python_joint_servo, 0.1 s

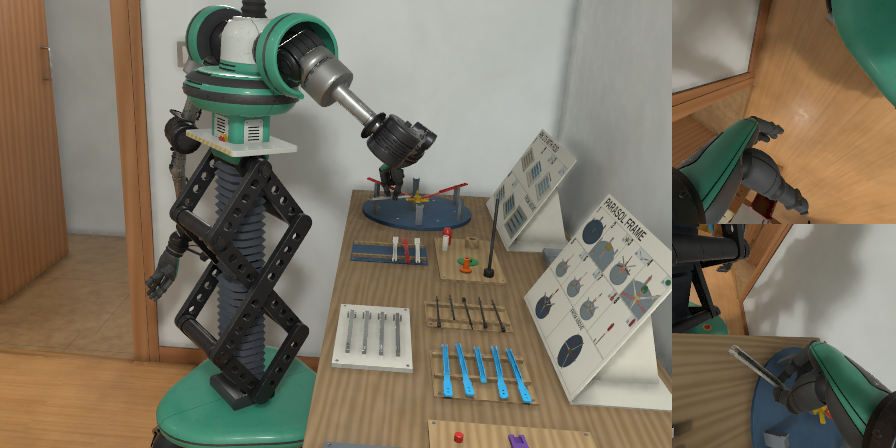R joints 30 51 -50 102 84 -62 -68, 392 -142 858, 11 0 -99, -11 99 -1, 0, tips 15 35 124, 16 55 125, 7 44 65, -10 41 57, -22 41 52. L joints -21 13 -3 32 3 -36 32, -163 356 489, -84 -16 -51, -37 -53 76, 96, tips 15 12 123, 21 -106 124, 4 -106 125, -13 -107 122, -28 -104 102. Torso joints 348. Base. Camera -861 -1580 1426, 56 76 -33, 81 -58 4
right.servo_j([0.524, 0.891, -0.865, 1.788, 1.473, -1.080, -1.188])
right.gripper.move(0.000)
right.move_thumb(0.015, 0.035, 0.124)
right.move_index(0.016, 0.055, 0.125)
right.move_middle(0.007, 0.044, 0.065)
right.move_ring(-0.010, 0.041, 0.057)
right.move_little(-0.022, 0.041, 0.052)
left.servo_j([-0.374, 0.228, -0.059, 0.563, 0.057, -0.632, 0.556])
left.gripper.move(0.096)
left.move_thumb(0.015, 0.012, 0.123)
left.move_index(0.021, -0.106, 0.124)
left.move_middle(0.004, -0.106, 0.125)
left.move_ring(-0.013, -0.107, 0.122)
left.move_little(-0.028, -0.104, 0.102)
torso.move(0.348)
base.move(0.000, 0.000, 0.000)

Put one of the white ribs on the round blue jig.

right.servo_j([0.600, 0.727, -0.902, 1.678, 1.315, -1.043, -0.932])
right.move_thumb(0.016, 0.042, 0.122)
right.move_index(0.017, 0.047, 0.122)
right.move_middle(0.007, 0.045, 0.064)
right.move_ring(-0.010, 0.042, 0.056)
right.move_little(-0.022, 0.041, 0.051)
